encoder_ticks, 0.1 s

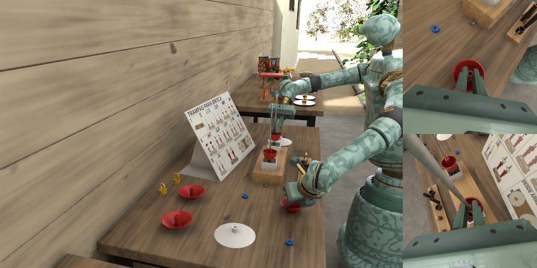R joints 89 -3 -80 75 -123 62 -16, 543 210 888, 17 66 -73, 97 -26 -1, 13. L joints 75 80 -91 45 -57 93 -141, 442 610 787, 33 -58 -74, -87 -49 -1, 13. Torso joints 215. Base. Camera 425 1588 1344, 29 -90 -33, -95 -31 -2
3066,2017,1132,2898,646,2751,1865,13,2901,2954,1015,2562,1398,3104,444,13,215,0,0,2048

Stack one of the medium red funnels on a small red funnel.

3051,2017,1126,2894,640,2738,1865,10,2901,2954,1015,2562,1399,3103,444,10,215,0,0,2048
